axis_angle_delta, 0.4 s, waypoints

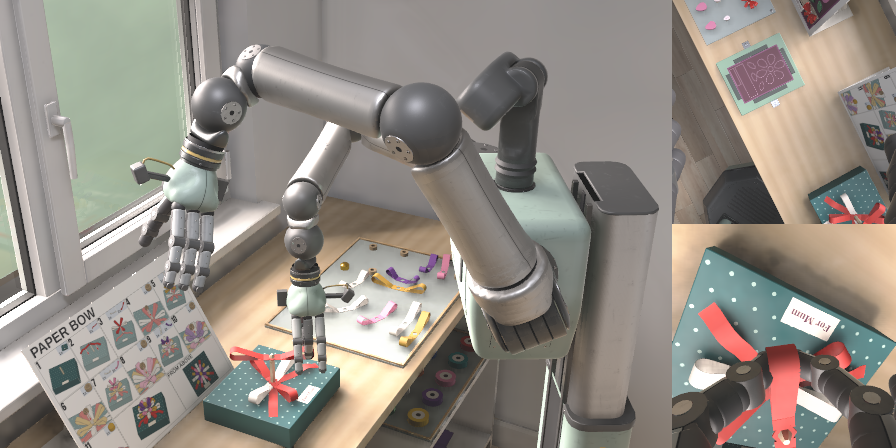R 403 -176 130, -2 18 -98, -10 98 18, 0, tips 0 -10 144, 23 77 145, 0 7 147, -23 78 145. L 589 196 550, 37 23 -90, 52 -85 0, 126, tips 0 76 145, 23 -74 147, 0 -74 147, -23 -74 147. Base. Camera 339 1317 1167, 0 -89 -45, -100 0 -1

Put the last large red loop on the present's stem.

right position: 0.0 0.0 -0.6; gripper: 0.4; thumb: 0.0 -0.8 0.0; index: 0.0 1.4 -0.8; middle: 0.0 0.6 -0.2; ring: 0.0 1.7 -1.0
left position: 0.1 0.1 -0.1
base: -0.1 0.0 0.0
